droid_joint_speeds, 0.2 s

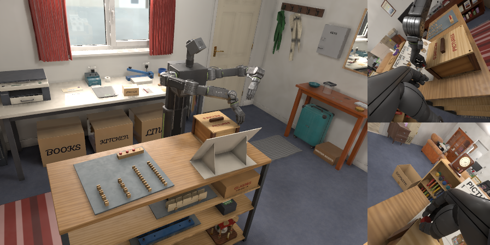R joints 99 -1 -103 73 66 -62 70, 589 129 191, 3 1 -100, 97 25 3, 9, tips 13 28 104, 17 50 105, 3 51 104, -10 44 102, -23 47 92. L joints 107 84 -89 107 118 -76 -34, 433 339 298, 0 0 -100, -52 85 0, 81, tips 13 10 103, 18 -89 104, 3 -90 105, -11 -90 102, -24 -88 86. Torso joints 774. Base. Camera 1796 -1124 1079, -73 48 -48, 50 86 9

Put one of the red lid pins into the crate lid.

[-0.10, 0.01, 0.11, -0.03, -0.10, -0.06, -0.05, 1.00, 0.000, 0.000, 0.000, 0.000, 0.000, 0.000, 0.000, 0.000, 0.000, 0.000, 0.000, 0.000, 0.000, 0.000, 0.000, 0.00, 0.00, 0.00, -0.01, 0.00, 0.00, 0.00, 0.00, 0.000, 0.000, 0.000, 0.000, 0.000, 0.000, 0.000, 0.000, 0.000, 0.000, 0.000, 0.000, 0.000, 0.000, 0.000, -0.001, 0.000, 0.000, 0.00]
